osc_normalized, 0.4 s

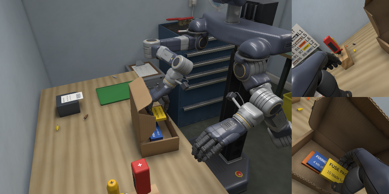R 472 130 907, 0 -1 -100, 99 -11 0, 44, tips 15 17 124, 21 76 126, 4 76 125, -13 76 122, -28 71 109. L 433 450 952, 34 0 -94, -94 0 -34, 75, tips 15 -2 124, 21 -92 125, 4 -92 125, -12 -93 122, -27 -94 108. Base. Camera 751 837 1480, -25 -80 -54, -94 34 -6

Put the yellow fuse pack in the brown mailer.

[0.182, 0.133, -0.332, 0.005, -0.001, -0.013, 0.39, 0.000, 0.000, 0.000, 0.000, 0.000, 0.000, 0.000, 0.000, 0.000, 0.000, 0.000, 0.000, 0.000, 0.000, 0.000, 0.000, 0.000, 0.000, 0.000, 0.000, 0.000, -0.55, 0.000, 0.000, 0.000, 0.000, 0.000, 0.000, 0.000, 0.000, 0.000, 0.000, 0.000, 0.000, 0.000, 0.000, 0.000, 0.000, 0.000, 0.000]
